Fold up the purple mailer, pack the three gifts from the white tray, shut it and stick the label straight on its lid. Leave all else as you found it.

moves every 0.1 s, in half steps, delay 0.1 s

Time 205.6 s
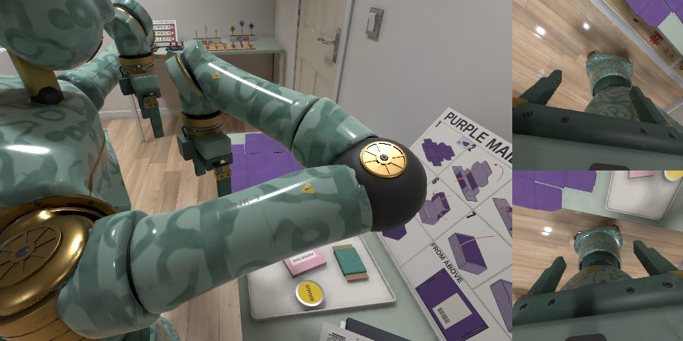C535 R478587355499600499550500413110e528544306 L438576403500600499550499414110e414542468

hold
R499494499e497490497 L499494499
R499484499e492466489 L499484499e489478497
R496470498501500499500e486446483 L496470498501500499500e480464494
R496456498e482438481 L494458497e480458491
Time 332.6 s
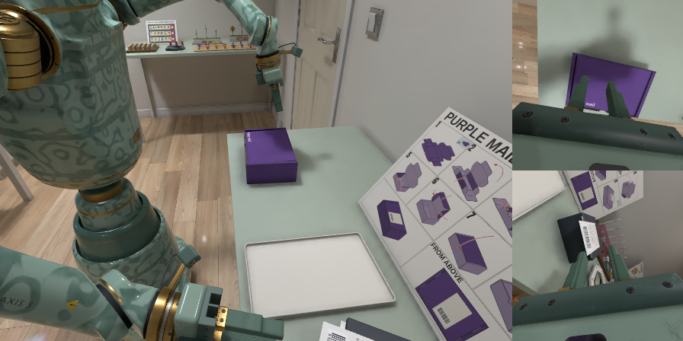C535 R506599295598520490519402492034e410530291 L516586454521598501506500400030e462502502

R499498501
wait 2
R508510500
R518522502
R525532503
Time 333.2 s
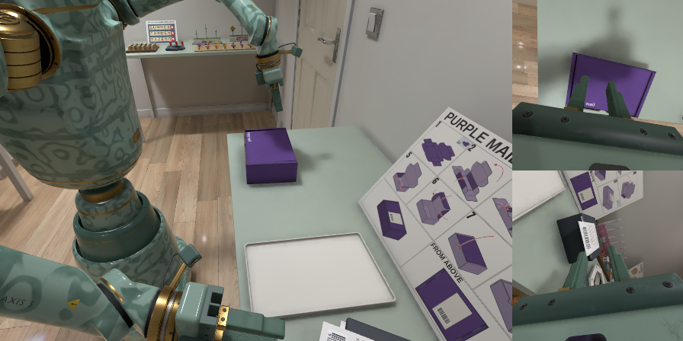C535 R507600295598520491519402492034e413532292 L516586454521598501506500400030e462502502

R532534502
R540530501500498500500
R544522500
R537512498
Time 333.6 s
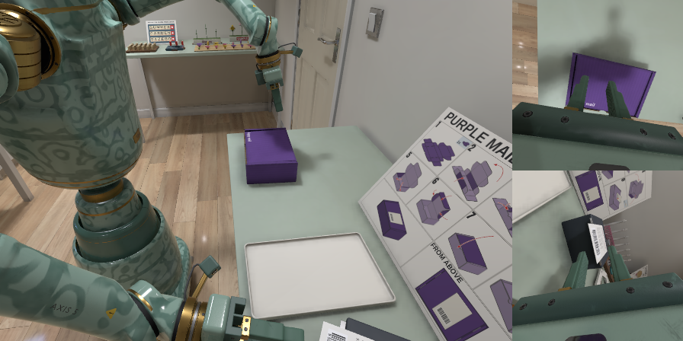C535 R515607295598520492519402492034e423537295 L516586454521598501506500400030e462502502

R526506498
R513502499
R506498500
R501498499
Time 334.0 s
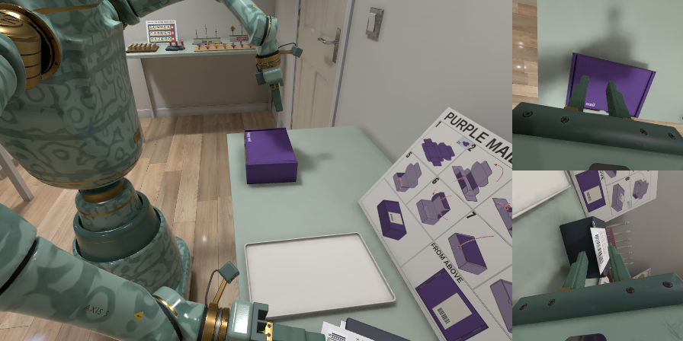C535 R520609295598520492519402492034e426538296 L516586454521598501506500400030e462502502

hold
hold
R499498501500500500466
hold
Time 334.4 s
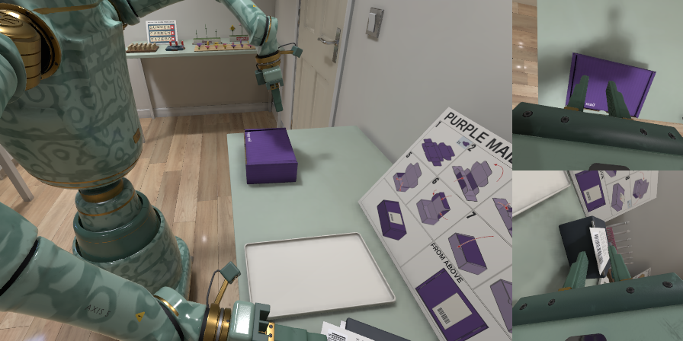C535 R520609295598520491519402492034e426538297 L516586454521598501506500400030e462502502

hold
hold
hold
hold
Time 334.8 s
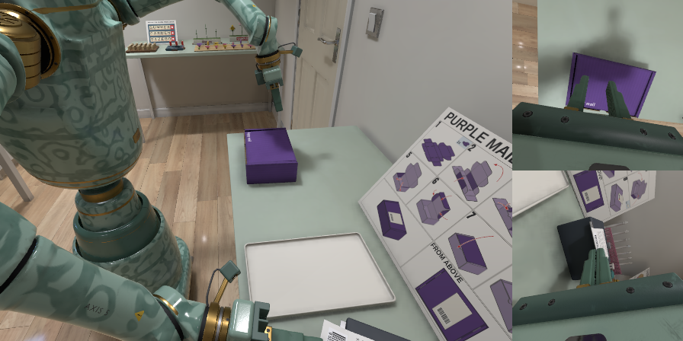C535 R520608295598519491518402492000e426538296 L516586454521598501506500400030e462502502

R489494505
R476480509
R463454513
R463438522
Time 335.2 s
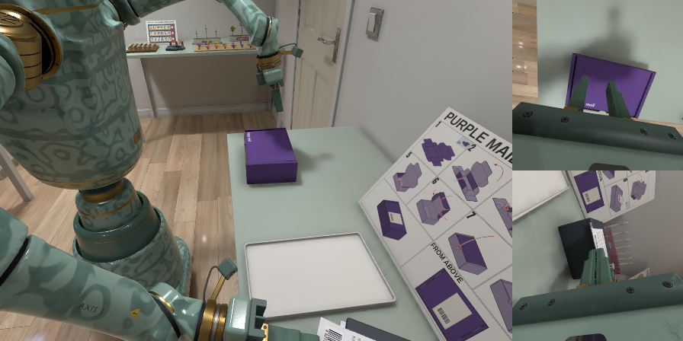C535 R518606296598520491519402492000e423536295 L517586453521598501506500400030e462502502

R472452555500496500500
R484474590500492500500
R489486607500490500500
R488490609500488500500
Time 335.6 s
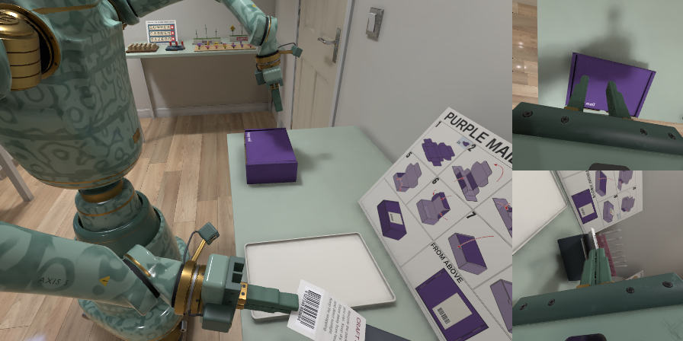C535 R512596310598520495520402492000e415532292 L516586454521598501506500400030e462502502

R485490609500488497500
R485492609500488497500
R488494609500488500500
R488494609500490500500e545516515 L502502496
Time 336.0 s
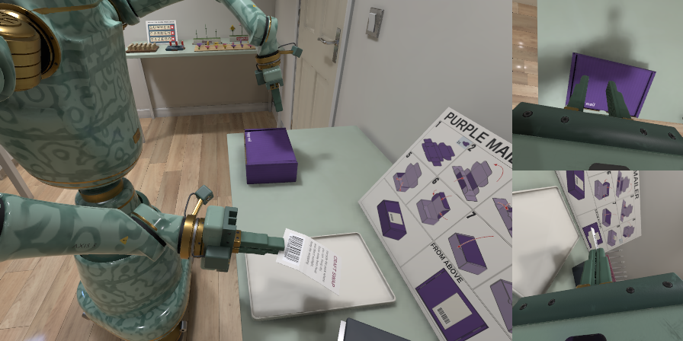C535 R509594334598519503520402494000e420535294 L516586454521598501506500400030e462502502

R486494610500490500500e553518521 L508512468
R488494609500490500500 L514524439
R486498607500488500500 L517528425
R486498607501488499500 L516526430
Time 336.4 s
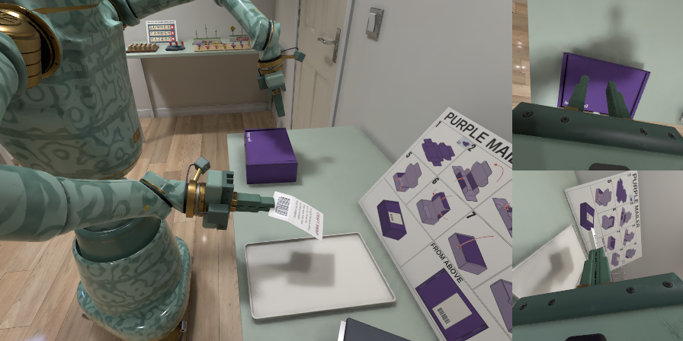C535 R506593358597520510520402496000e432540300 L519590445521598502506500400030e465508491

R486496610501490499500e561536544 L508516456
R486498610500490500500e563536551
R485498611500488500500e558538558
R485500609500488500500e552542563
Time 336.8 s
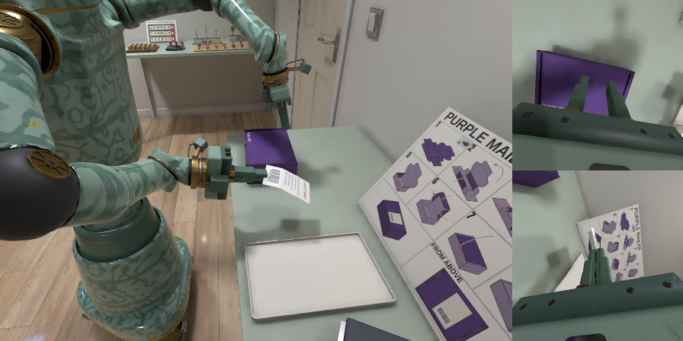C535 R503593382596520519521402497000e446549311 L520593437521598502506501400030e465511486

R486502607500490500500e548544568
R486502607500490500500e545544573
R485502609500490500500e541540577
R485504609500490500500e535538580
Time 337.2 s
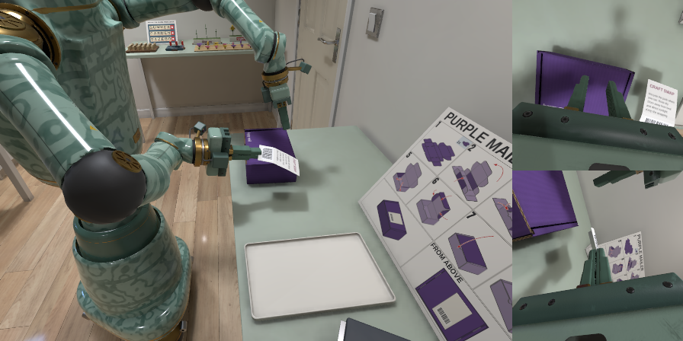C535 R500593406595520526521402499000e456558327 L520593437521598502506500400030e465511486

R485504609500488500500e529536583 L500498500
R485506606500488500500e524530583
R487506587500490500500e517522572
R489506566e512516555
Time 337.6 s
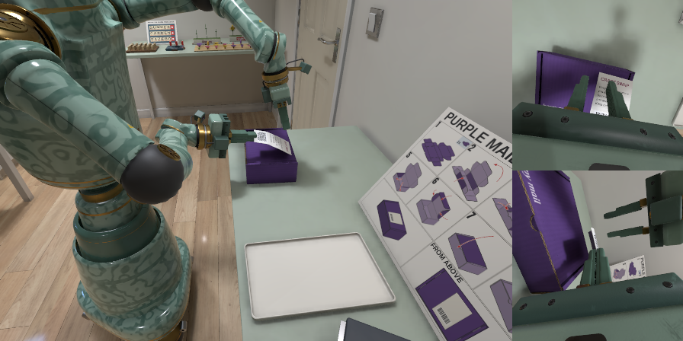C535 R498595430592519533520402501000e461565345 L521593437521598502506500400030e465511486

R494504537500496500500
hold
hold
R499498499
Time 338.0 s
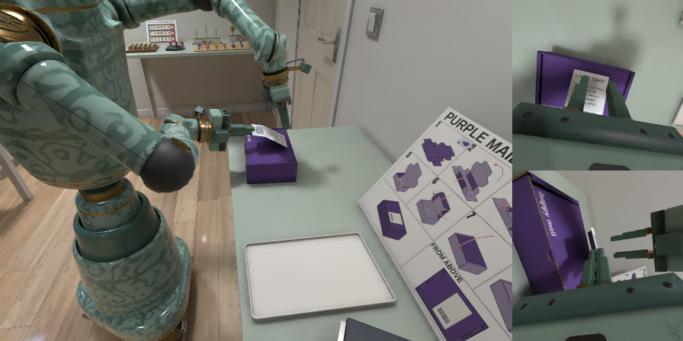C535 R497596436591519535520402501000e462566349 L521593437521598502506500400030e465511486

hold
hold
L500500500
R499500499
L500500500
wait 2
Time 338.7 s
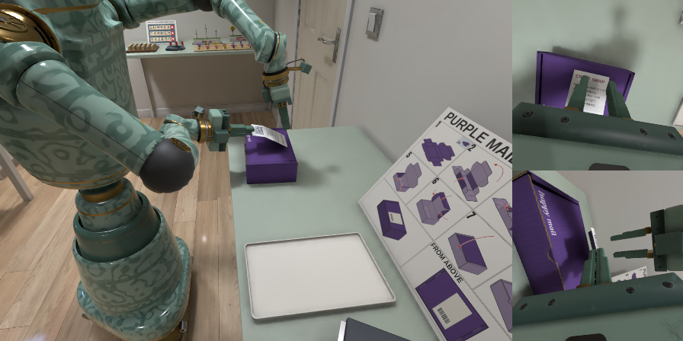C535 R497596436591520536520402501000e462566349 L521593437521598502506500400030e465511486

R497504489500498500500 L499502501
R496510482500496500500 L499508501
R497516486 L500518500500498500500
R499522496 L500526500
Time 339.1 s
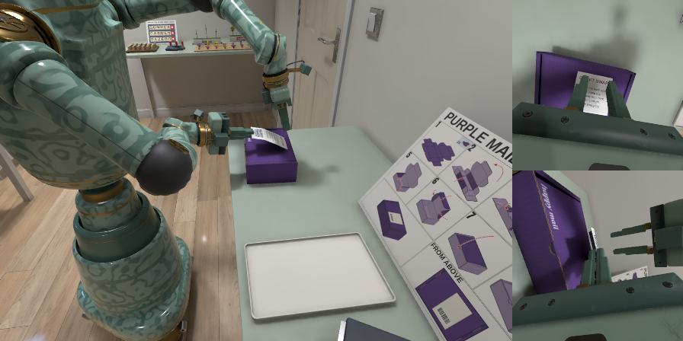C535 R496598434591520537520402502000e461566346 L521595437521598502507500400030e465513486

R497526500 L499536501
R493528501 L500544500
R492526500 L499548499
R493522498 L499546499
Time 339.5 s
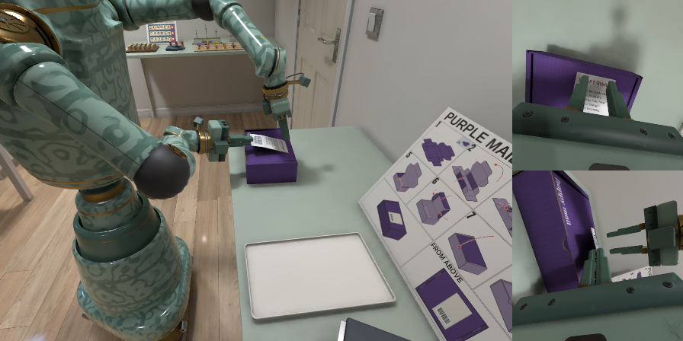C535 R495604434591519537520402502000e460569347 L521605438520598502507501400030e466519484

R494512500 L500536500
L500524500e500524503
L500510500
R499498501500500500512 L499502501
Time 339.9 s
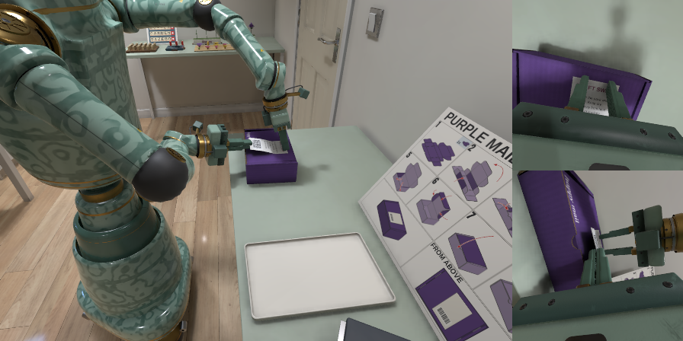C535 R495606433591520537520402502000e459570347 L521610437521598502507500400030e466524484

hold
hold
hold
hold
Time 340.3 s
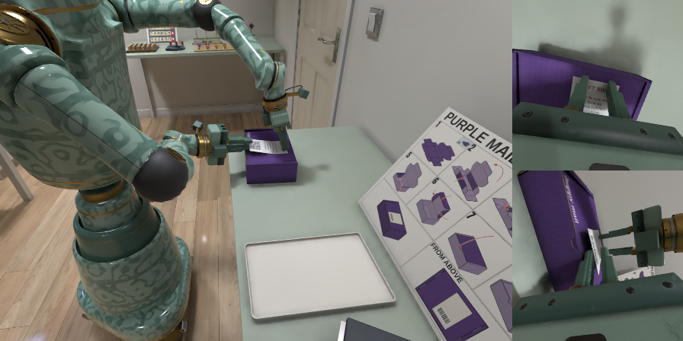C535 R495606434591520537521402502012e459570347 L521610437521598502507500400030e466524484

hold
hold
L500506500
R497500500500498500500 L500510500
R483500502500490503500e507484493
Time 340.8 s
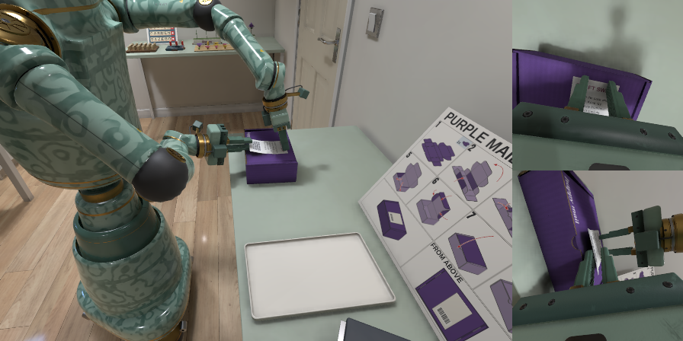C535 R494605434591520537520402502012e459570347 L521610437521598502507500400030e466524484

R466500505500482503500e507480487 L499508501
R450506500498486504500e496498487 L499494501
R446518496500492506500e486514491 L493478501
R463538499500496508500e487518501 L459478498
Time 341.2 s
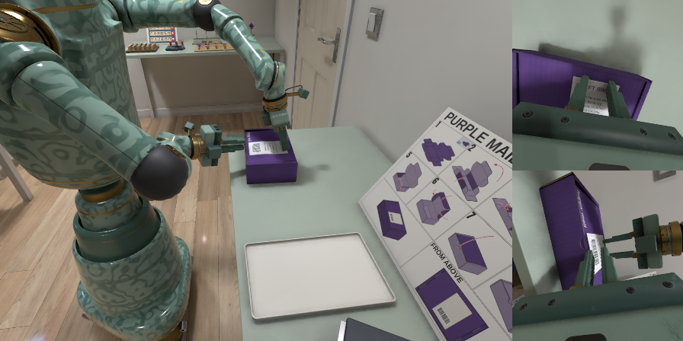C535 R486607434586522546523403504012e459569344 L521609437521598502507500400030e466522485

R487554501498500510500e493514510 L427494496
R510544502498500510500e500504508 L443518499
R520522500498500507500e506492503 L477530500
R516508499e507492502 L494524500
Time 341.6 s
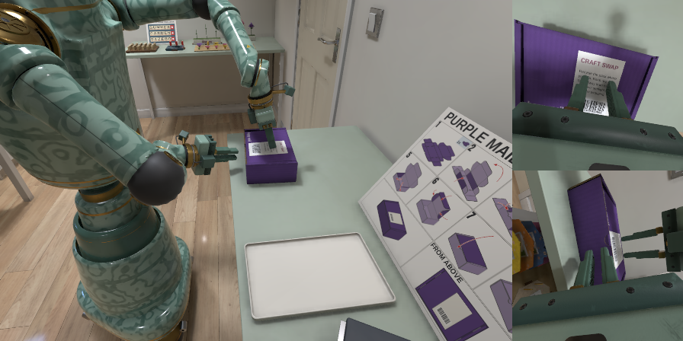C535 R484616434584528546529405505012e458570346 L510610437521598502507500400030e466518487

R506500500e503496500 L497512500
Re501500499
L494512500
L475512499e501510513
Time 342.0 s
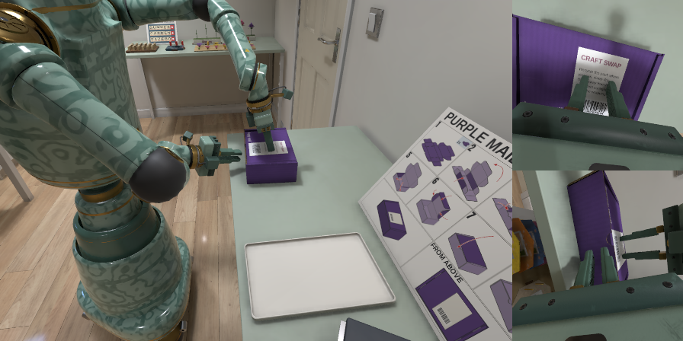C535 R486616434584529546530405505012e459570346 L510610437522598502507500400030e466518487

L451512498e501510521
L442514497e500500514
L444512496
L460498496
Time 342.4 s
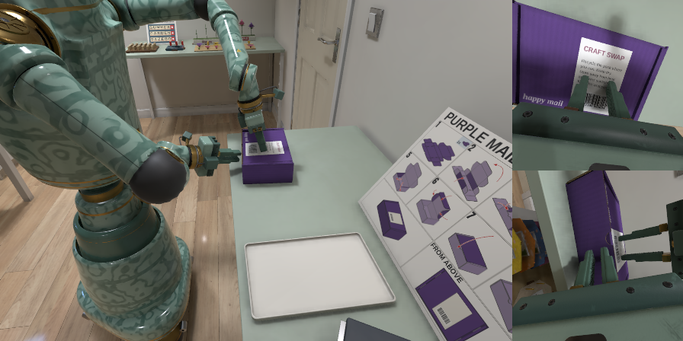C535 R485616434584529546530405505012e458570346 L502610436523597502507500400030e466517491

L487482498
L537476504
R500500500 L572484506
L586494506
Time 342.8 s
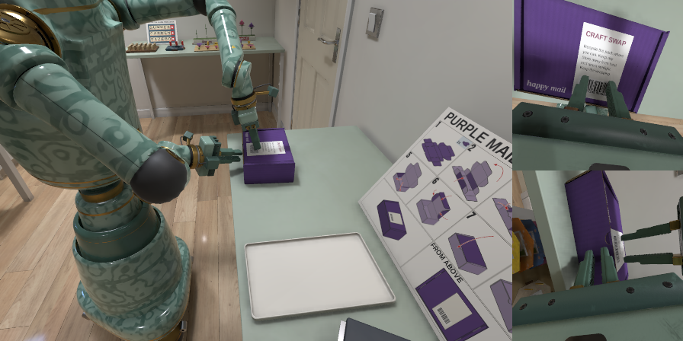C535 R486616434584529546530405505012e459570346 L504607436521598502507500400030e466517491

L582500505
L552516503
L520528500
L504522499
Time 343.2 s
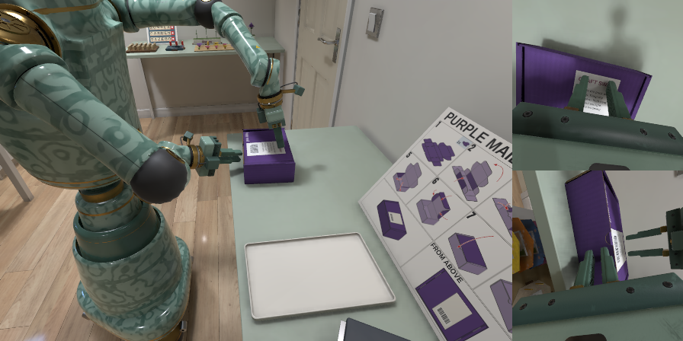C535 R486616434584529546530405505012e459570346 L518610437520598502507501400030e466525487

hold
hold
hold
hold
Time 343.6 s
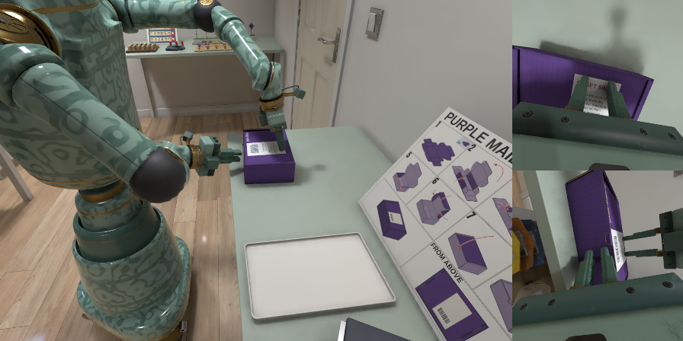C535 R486616434584529546530405505012e459570346 L518610437521598502507500400030e466525487

L500488500
R499498499 L497464503500500500530
R485494490 L487438515e497444528
R471490475500500500540 L474426528e494430539
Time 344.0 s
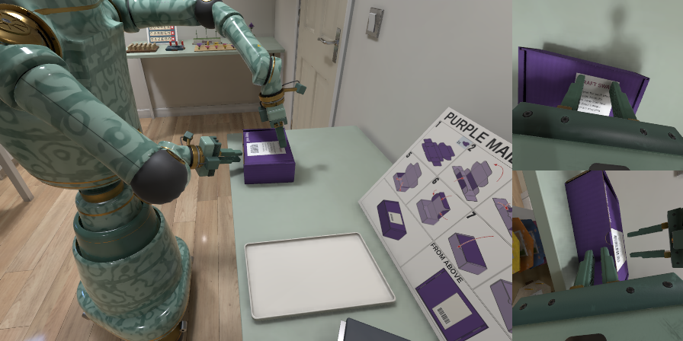C535 R485616433584529546530405505012e458570345 L517603439521598502507500400060e466519490

R480484447500500500540 L467426540
R499480421500500500540 L464436549
R508476410500500500515e489446419 L461450557
R510472410e489438422 L455460566
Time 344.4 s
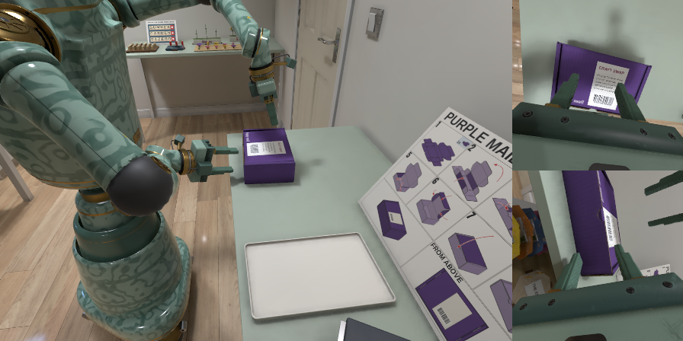C535 R483612418584529546531405505060e455563330 L510589449522598501507500400060e463505503

R520466417e482436423 L450468573
R531462423e466442421 L452474574
R541458427e458442427 L452476574
R544454433e453446434 L453476570
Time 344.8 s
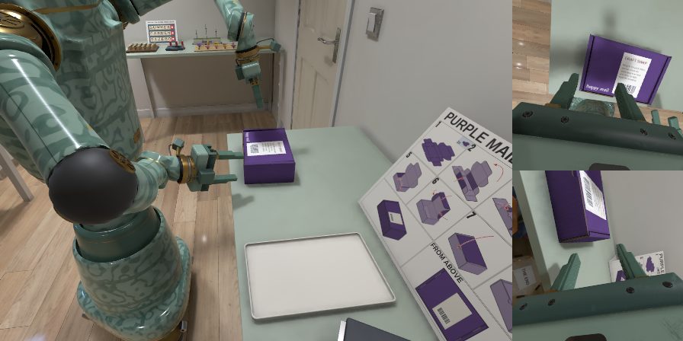C535 R489604400584529546531405505060e449549314 L499583464522598501507499400060e455498520

R536462448499500499500e461458451 L461480557
R525474465 L472488538
R513486482 L485494519
L496498507501500501500
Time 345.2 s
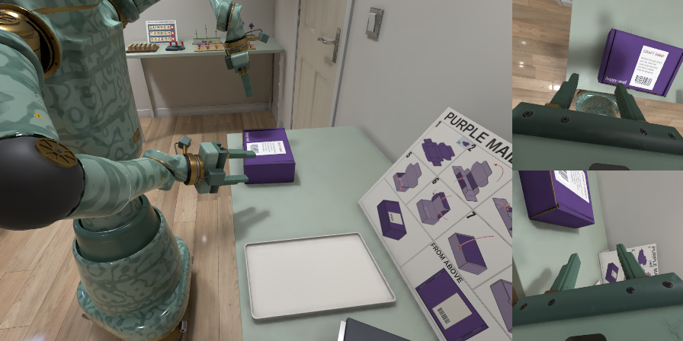C535 R495597392584529546530405505060e442542306 L493580473522598501507499400060e449496529

hold
L500500500501500501500
hold
hold
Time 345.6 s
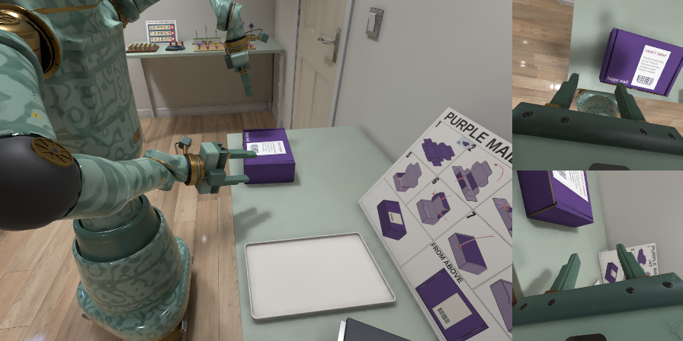C535 R495597392584529546530405505060e442542306 L493580473521598502507500400060e449496528

hold
hold
hold
hold
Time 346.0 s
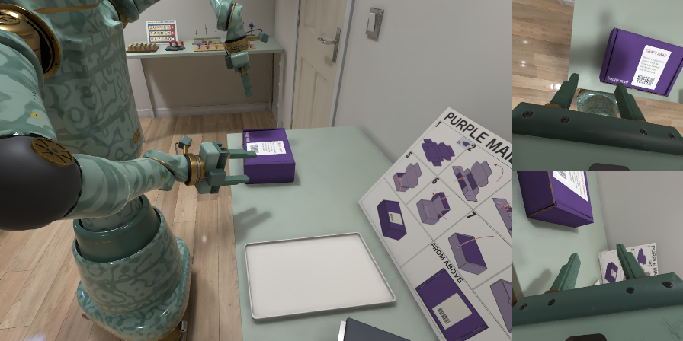C535 R495598392584529546530405505060e443542306 L493580473521598502507500400060e449496528

hold
hold
hold
hold
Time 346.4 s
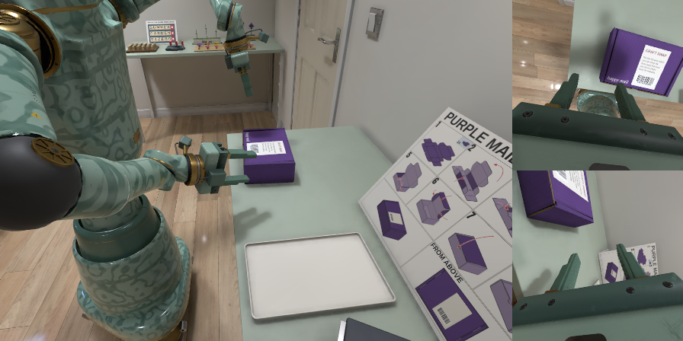C535 R495598392584529546530405505060e443542306 L493580473521598502507500400060e449496528

done
